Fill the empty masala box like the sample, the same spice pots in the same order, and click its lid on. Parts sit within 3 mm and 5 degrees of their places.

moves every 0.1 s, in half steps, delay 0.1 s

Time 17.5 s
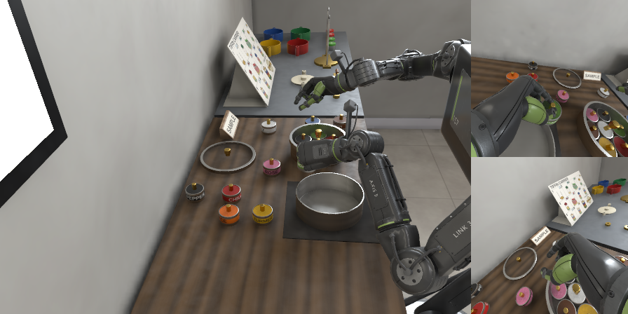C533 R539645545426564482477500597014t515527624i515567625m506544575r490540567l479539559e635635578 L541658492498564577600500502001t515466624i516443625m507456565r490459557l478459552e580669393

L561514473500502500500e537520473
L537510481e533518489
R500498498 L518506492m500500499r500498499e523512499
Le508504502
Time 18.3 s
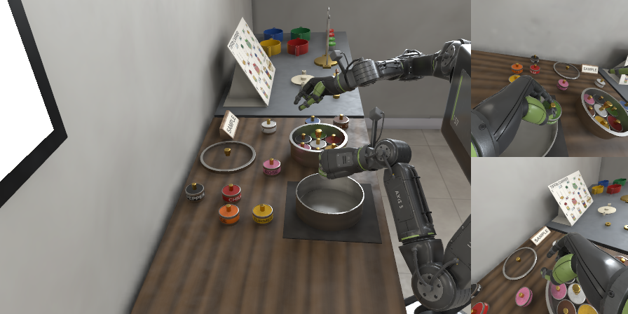C533 R538645546426564482477500597014t515527624i515567625m506544575r490540567l479539559e635635578 L552661487499564577600500501002t515466624i516443625m507455563r490457556l478458551e590674387

L501534494
L502544498
L502542498
L502534498
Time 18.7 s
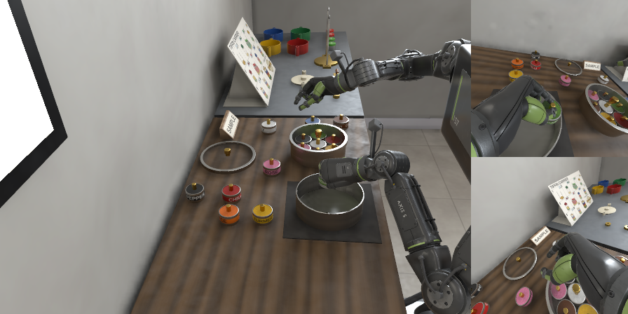C533 R538645545426564482477500597014t515527624i515567625m506544575r490540567l479539559e635635578 L553670487499564577600500501002t515466624i516443625m507455563r490457556l478458551e594676384

L501532496
L501530496
L500526498
L502520498
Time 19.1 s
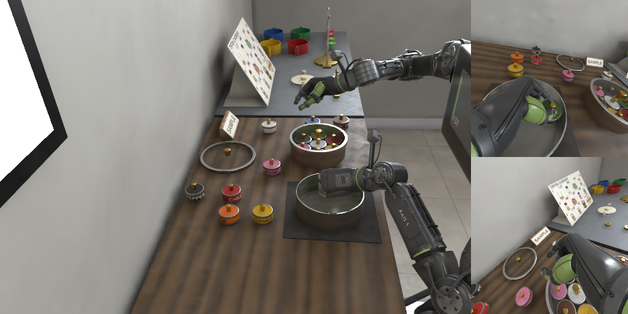C533 R538645546426564482477500597014t515527624i515567625m506544575r490540567l479539559e635635578 L553677487499564577600500501002t515466624i516443625m507455563r490457556l478458551e598677382

L503512497
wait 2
Lt501491497i501509497
L500498498t500497499i500503499
Lt500501500i500499500
L500496498t500503500i500497500
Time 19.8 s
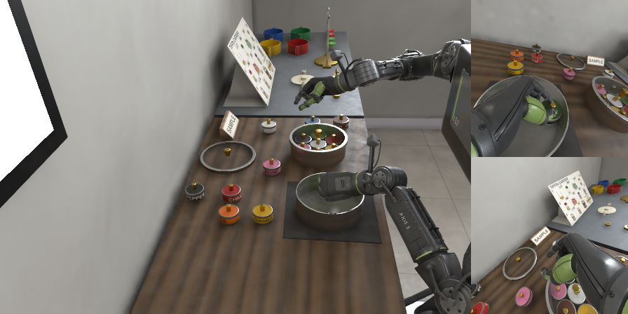C533 R538645546426564482477500597014t515527624i515567625m506544575r490540567l479539559e635635578 L553679487499564577600500501003t515467624i516443625m507455563r490457556l478458551e599677381

L502484498t500503500i500497500e485496501
L500468498e478494505
L486454497500498500500t500499500i499497500m500500502r500501502l500501501e472492514
L470444495500494500500t500503500i499494500m500503504r500503503l500500503
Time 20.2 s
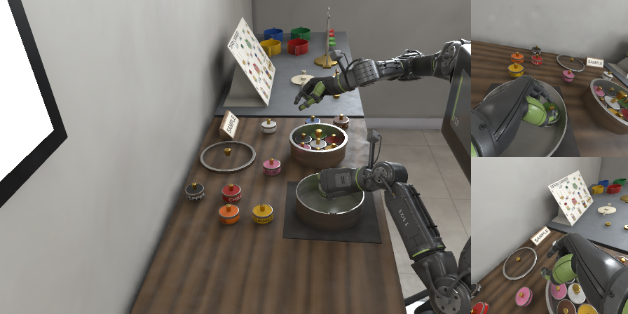C533 R538645545426564482477500597014t515527624i515567625m506544575r490540567l479539559e635635578 L552675487499564577600500501007t515470624i516440625m507455563r490457556l478458551e597677381

L444460494500484500500i499494500m500501507r500502506l501502505
L420484491500472500500m500500504r500501504l500501503
L405494487500466500500m500500503l501502504e480494536
L401496486502466502500m500500502r500500502e475488538
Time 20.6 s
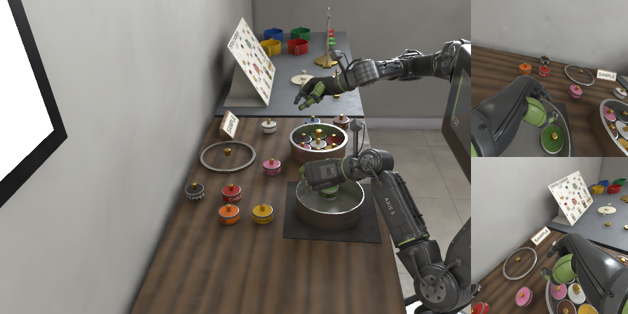C533 R538645546426564482477500597014t515527624i515567625m506544575r490540567l479539559e635635578 L537669485488564576599500516012t515472624i515434625m507456569r490459561l478460556e591675388

L399498486502466502500l501501503e475488540
L401498486500466500500m500500502r500500502e472486545
L406498488500466500500m500500502r500500502l500500502e473484549
L414500489500466502500m499500502r500500502e476482552
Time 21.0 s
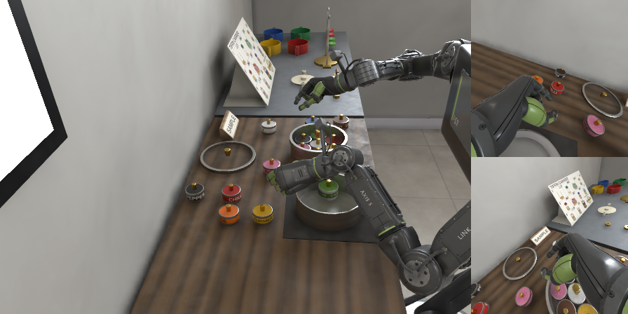C533 R538645545426564482477500597014t515527624i515567625m506544575r490540567l479539559e635635578 L514669483469564570591500541012t515473624i515433625m507457571r490460564l479461559e585672396

L418506490500470502500m499500502r500500502e476480544
L424512490500478500500m500500502
L442514491500484500500
L466510495502488500500m500499502
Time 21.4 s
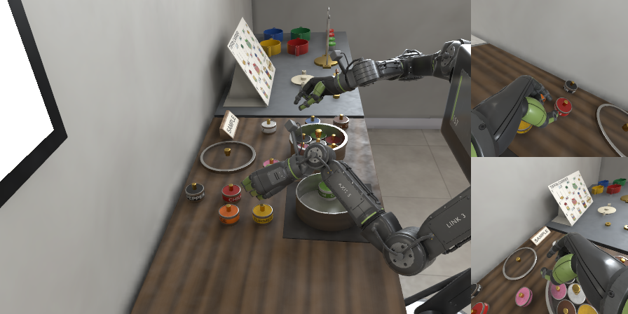C533 R538645546426564482477500597014t515527624i515567625m506544575r490540567l479539559e635635578 L495671481456565562582500558012t515473624i515433625m506457573r490460566l478461560e579668405

L486504497
L498498498500498502500
hold
hold
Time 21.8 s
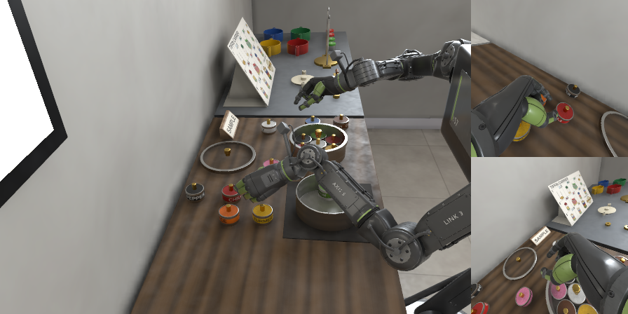C533 R538645545426564482477500597014t515527624i515567625m506544575r490540567l479539559e635635578 L492672481453564561579500561013t515473624i515433625m506456574r490460566l478461560e578667408

L494504507e486488499
L488510518e473478500
L477516528e465468509
L471522537e461462518
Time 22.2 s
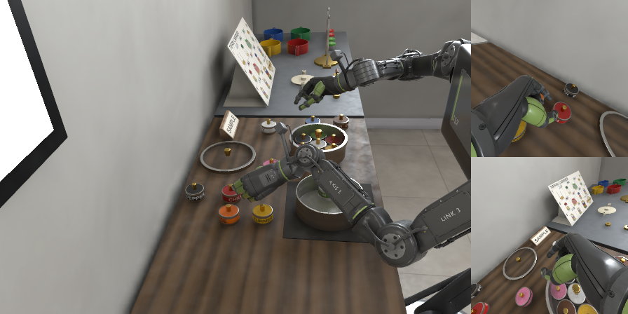C533 R538645545426564482477500597014t515527624i515567625m506544575r490540567l479539559e635635578 L490674484453564561579500561013t515473624i515433625m506456574r490460566l478461560e576664408

L474520533e467462521
L483516523e476470517
L488512516e482476515
L492512510e489484512
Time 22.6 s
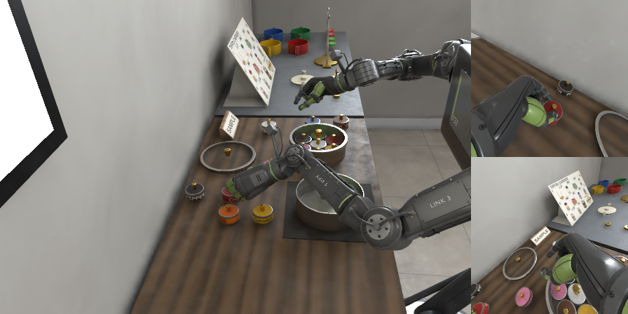C533 R538645546426564482477500597014t515527624i515567625m506544575r490540567l479539559e635635578 L484679491453564561579501561013t515473624i515433625m506456574r490460566l478461560e569657412

Le494490509
hold
hold
hold
L502500498t500497500i500505500
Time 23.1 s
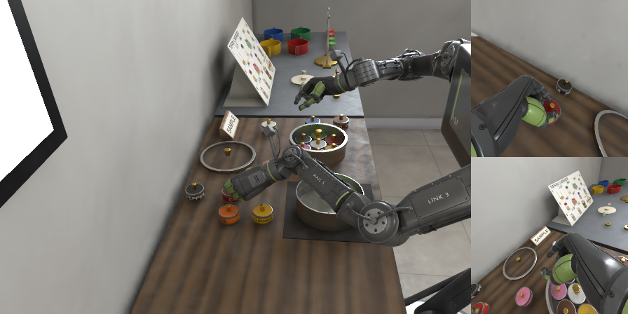C533 R538645545426564482477500597014t515527624i515567625m506544575r490540567l479539559e635635578 L484681492453564561579500561013t515473624i515433625m506456574r490460566l478461560e567655413

L503504497e494494499
Lt500497501i500505500
Lt500497501i501505500
Lt500497500i501505500
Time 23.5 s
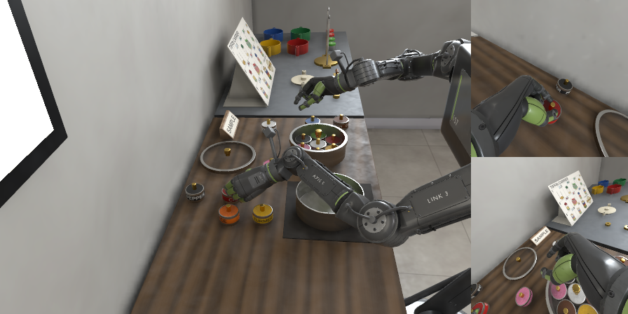C533 R538645546426564482477500597014t515527624i515567625m506544575r490540567l479539559e635635578 L484681492453564561579501561007t515470624i515438626m506456574r490460566l478461560e566654412

Lt500495500i501505500
Lt500494500i501506500
L500494498t500499500i500502500
L500484498t500495498i500506498m500500499l501500499e488488497
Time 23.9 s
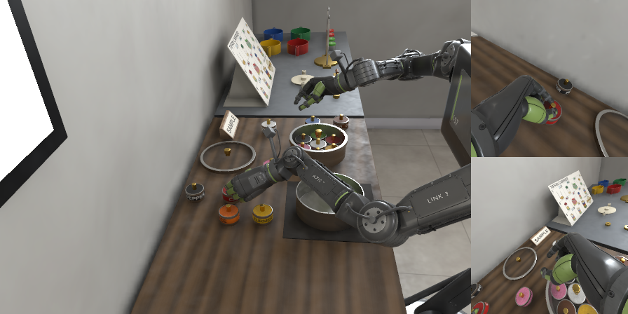C533 R538645545426564482477500597014t515527624i515567625m506544575r490540567l479539559e635635578 L484681492453564561579500561002t515467625i516442626m506456574r490460566l478461560e566654412

L502468498t501490496i502511495m500500497r500500497l501500497e477476491
L503442497t501486495i502513494e472468488
L509422498t502487496m500500497r500500497e476470489
L526420493t502486496i502512496m500500497r500500497l501500497e485482486
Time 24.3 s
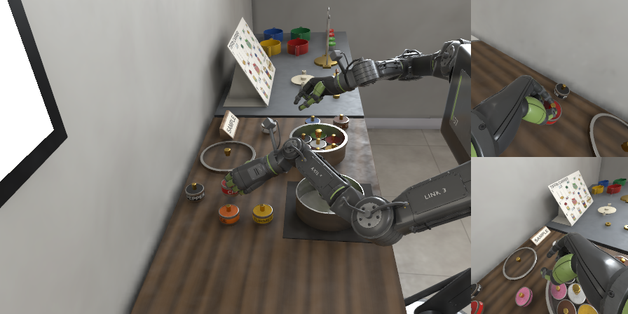C533 R538645546426564482477500597014t515527624i515567625m506544575r490540567l479539559e635635578 L484673492453564561579501561001t515466624i516444625m506456572r490460563l479461557e563650410

L543428491500502500500m500500497e492492482
L547450490500516500500m500500497r500500497e494500464
L548472488500530500500t502487496i502513495m500500497r500500497l500500498e498506446
L559488484500536500500e504512433
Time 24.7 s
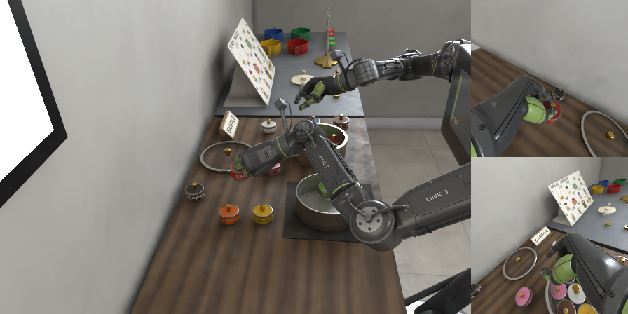C533 R539645546426564482477500597014t515527624i515567625m506544575r490540567l479539559e635635578 L493660490458564564584501554001t515465624i517443626m506456568r490460560l479461555e560648405

L573494483502536500500m500500497r500499497l500499498
L584498482502538498500
L590498483500538500500m500500497l500499499
L590498483500538500500
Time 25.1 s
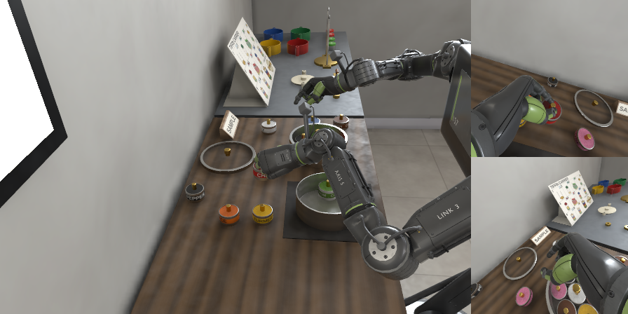C533 R538645545426564482477500597014t515527624i515567625m506544575r490540567l479539559e635635578 L510659487478564573596500529001t515466624i516443625m506456565r491459557l479460552e562651389

L590498483500538500500m500499498r499499499l500499499
L588498482500538500500
L588500482500538498500e511490443
L588500482500536498500r500498499l500499499e510486447
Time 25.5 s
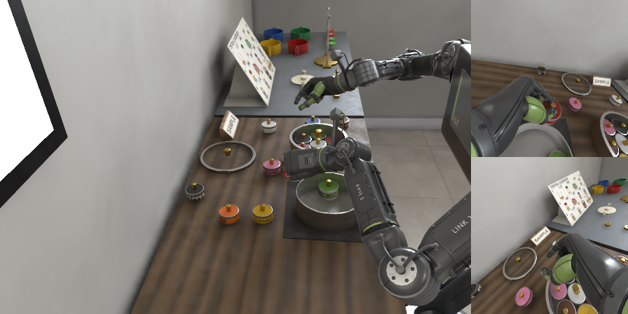C533 R538645546426564482477500597014t515527624i515567625m506544575r490540567l479539559e635635578 L530659484499564577600501501001t515466624i516443625m506455563r490458556l478459551e567653376

L585498484500536500500e509484451
L574498488500538500500
L562500489500538500500
L566506488500532500500
